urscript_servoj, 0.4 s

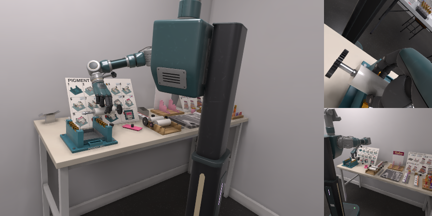R joints 85 23 -104 75 124 -89 -115, 479 -35 942, -1 -1 -100, -95 30 1, 34, tips 15 22 124, 25 71 125, 7 71 125, -10 43 56, -22 41 51. Torso joints 759. Base. Camera -265 636 1213, 51 -83 -24, -84 -54 9
servoj([1.4889, 0.4022, -1.8141, 1.3143, 2.1656, -1.5506, -2.0015])
rq_move(166)
set_thumb([0.015, 0.022, 0.124])
set_index([0.025, 0.071, 0.125])
set_middle([0.007, 0.071, 0.125])
set_ring([-0.010, 0.043, 0.056])
set_little([-0.022, 0.041, 0.051])
set_torso([0.759])
set_base([0.000, 0.000, 0.0000])

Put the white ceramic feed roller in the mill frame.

servoj([1.4387, 0.1391, -1.7893, 0.9385, 2.1672, -1.6213, -2.0943])
rq_move(205)
set_thumb([0.019, 0.056, 0.112])
set_index([0.022, 0.052, 0.120])
set_middle([0.005, 0.055, 0.119])
set_ring([-0.010, 0.042, 0.056])
set_little([-0.021, 0.041, 0.052])
set_torso([0.760])
set_base([0.000, 0.000, -0.0004])
